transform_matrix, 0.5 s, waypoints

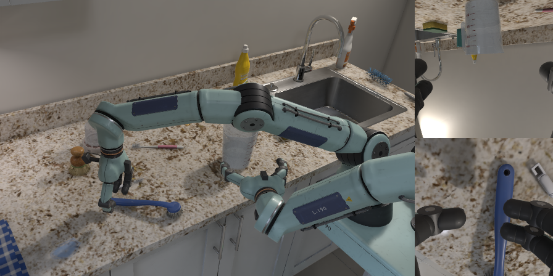R 685 -559 52, -2 -2 -100, -71 -70 3, 40, tips 0 -32 159, 15 31 160, -15 31 160. L 342 -371 171, -49 -83 -26, 86 -51 0, 140, tips 0 82 176, 15 -81 178, -15 -81 178. Camera 1007 270 897, -50 -65 -57, -82 56 8
right matrix: 0.700 -0.714 -0.019 0.685 -0.714 -0.699 -0.020 -0.559 0.001 0.027 -1.000 0.052; gripper: 0.040; thumb: 0.000 -0.032 0.159; index: 0.015 0.031 0.160; middle: -0.015 0.031 0.160
left matrix: 0.128 0.860 -0.494 0.342 0.223 -0.510 -0.831 -0.371 -0.966 -0.004 -0.257 0.171; gripper: 0.140; thumb: 0.000 0.082 0.176; index: 0.015 -0.081 0.178; middle: -0.015 -0.081 0.178

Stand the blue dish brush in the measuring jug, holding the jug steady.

right matrix: 0.718 -0.696 -0.015 0.664 -0.696 -0.717 -0.021 -0.576 0.003 0.026 -1.000 0.046; gripper: 0.039; thumb: 0.000 -0.032 0.158; index: 0.015 0.030 0.160; middle: -0.015 0.030 0.160
left matrix: 0.129 0.864 -0.487 0.288 0.224 -0.504 -0.834 -0.465 -0.966 -0.001 -0.258 0.110; thumb: 0.000 0.082 0.177; index: 0.015 -0.080 0.179; middle: -0.015 -0.080 0.179
